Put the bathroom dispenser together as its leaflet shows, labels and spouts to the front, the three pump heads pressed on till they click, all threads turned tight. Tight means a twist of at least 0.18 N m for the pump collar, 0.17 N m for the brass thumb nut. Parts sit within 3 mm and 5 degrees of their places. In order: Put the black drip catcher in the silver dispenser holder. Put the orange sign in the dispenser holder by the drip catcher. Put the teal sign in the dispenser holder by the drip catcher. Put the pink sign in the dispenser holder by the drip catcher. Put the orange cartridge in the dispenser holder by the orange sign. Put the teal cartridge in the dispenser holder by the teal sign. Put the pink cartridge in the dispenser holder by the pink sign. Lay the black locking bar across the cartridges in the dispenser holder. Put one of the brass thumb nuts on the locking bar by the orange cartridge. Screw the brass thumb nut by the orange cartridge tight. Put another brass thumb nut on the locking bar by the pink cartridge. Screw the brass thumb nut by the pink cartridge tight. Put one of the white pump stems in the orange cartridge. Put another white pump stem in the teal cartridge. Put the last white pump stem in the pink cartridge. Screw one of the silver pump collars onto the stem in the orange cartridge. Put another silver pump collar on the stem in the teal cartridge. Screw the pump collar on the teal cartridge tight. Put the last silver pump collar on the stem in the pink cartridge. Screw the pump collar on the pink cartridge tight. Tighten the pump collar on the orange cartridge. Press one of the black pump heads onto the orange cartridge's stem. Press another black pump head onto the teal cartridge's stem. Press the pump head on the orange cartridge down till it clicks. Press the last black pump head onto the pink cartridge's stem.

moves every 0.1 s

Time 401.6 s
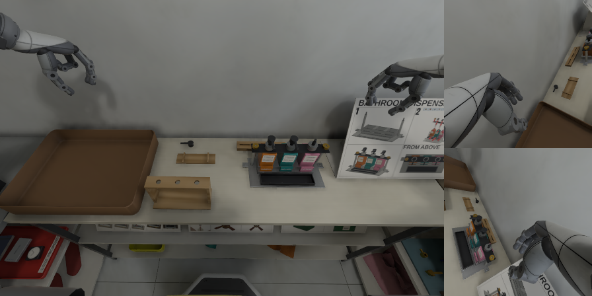C551 R605580353500600500444500583036t514524634i526577636m507577635r489543571e649515251 L404573364500600500451500413040t514477634i526421635m507421635r489457571e355512262 E501551

hold
hold
hold
R500500499 L500500499
R499504499e500505503 L499505499e501505503
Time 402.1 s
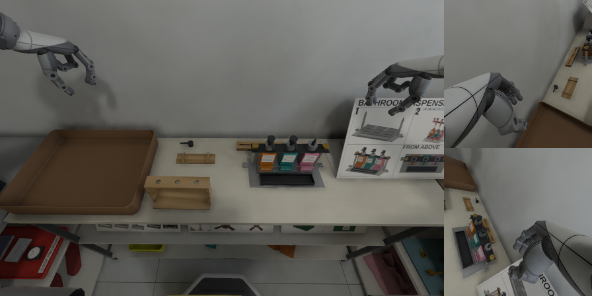C551 R605581353500600500444500583036t514524634i526577636m507577635r489543571e649515251 L404573364500600500451500413040t514477634i526421635m507421635r489457571e354512262 E501551

R499512499e500513503 L499512499e501513502
R500520499e500519503 L500519499e501520502
R500525499e500522503 L501525499e501522503
R500525499e500522503 L500526499e500522503
R500521499e500520502 L500521498e500520502
